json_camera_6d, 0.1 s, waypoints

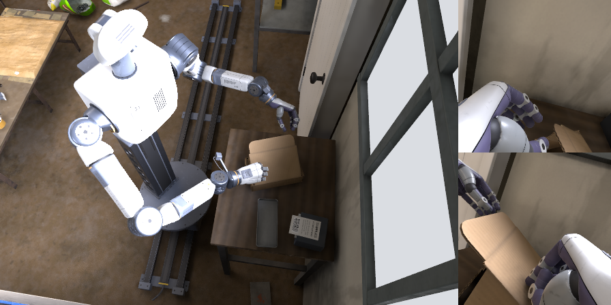R 136 68 1467, 50 2 87, 82 -34 -46, 0, tips 21 44 80, 17 49 125, 6 43 74, -10 41 66, -22 39 60. L 255 -104 1494, 14 99 6, -99 14 -3, 21, tips 15 -29 124, 21 -65 126, 4 -65 125, -13 -65 122, -27 -68 110. Base. Camera 1435, -3 -47 -88
{"right": {"position": [0.136, 0.068, 1.467], "rotation": [-0.290, -0.939, 0.185, 0.817, -0.344, -0.462], "gripper": 0.000, "thumb": [0.021, 0.044, 0.080], "index": [0.017, 0.049, 0.125], "middle": [0.006, 0.043, 0.074], "ring": [-0.010, 0.041, 0.066], "little": [-0.022, 0.039, 0.060]}, "left": {"position": [0.255, -0.104, 1.494], "rotation": [0.037, 0.053, -0.998, -0.989, 0.143, -0.029], "gripper": 0.021, "thumb": [0.015, -0.029, 0.124], "index": [0.021, -0.065, 0.126], "middle": [0.004, -0.065, 0.125], "ring": [-0.013, -0.065, 0.122], "little": [-0.027, -0.068, 0.110]}, "base": [0.000, 0.000, 0.000]}

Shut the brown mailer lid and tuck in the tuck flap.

{"right": {"position": [0.135, 0.069, 1.482], "rotation": [-0.284, -0.940, 0.187, 0.814, -0.339, -0.471], "gripper": 0.000, "thumb": [0.022, 0.044, 0.081], "index": [0.017, 0.048, 0.125], "middle": [0.006, 0.043, 0.074], "ring": [-0.010, 0.040, 0.067], "little": [-0.022, 0.039, 0.061]}, "left": {"position": [0.239, -0.108, 1.498], "rotation": [-0.188, 0.176, -0.966, -0.981, 0.014, 0.193], "gripper": 0.022, "thumb": [0.015, -0.029, 0.124], "index": [0.021, -0.065, 0.126], "middle": [0.004, -0.066, 0.125], "ring": [-0.013, -0.066, 0.122], "little": [-0.027, -0.068, 0.110]}, "base": [0.000, 0.000, 0.000]}
